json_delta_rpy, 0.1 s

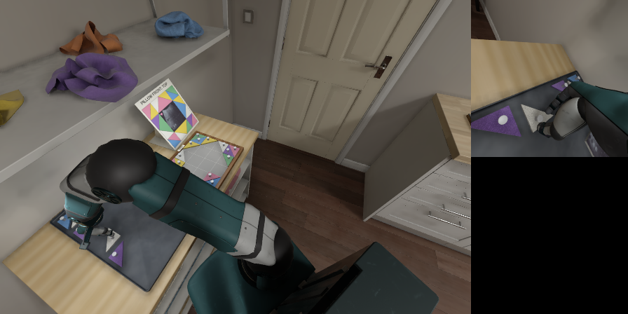R 467 393 55, -10 -23 -97, 61 75 -24, 11, tips 15 29 124, 15 66 125, 6 44 74. Base. Camera 4 130 769, 54 -37 -76, -56 -83 0

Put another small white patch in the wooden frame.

{"arm": {"position": {"x": -0.1, "y": 0.0, "z": -0.4}}}
